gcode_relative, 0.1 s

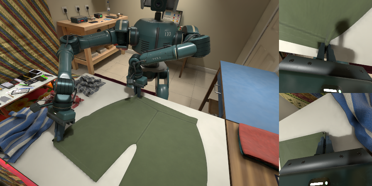R 641 -401 781, 47 -13 -87, -49 -86 -13, 5. L 333 -90 778, 6 11 -99, -51 -85 -13, 8. Base. Camera 942 -101 1275, -78 3 -62, -2 100 7

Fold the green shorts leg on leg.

T1 G91 G1 X1.4 Y2.7 Z6.1 A-0.5 B-0.6 C0.0 S6.8
T2 G91 G1 X0.7 Y1.9 Z4.7 A-0.6 B0.1 C0.0 S5.1
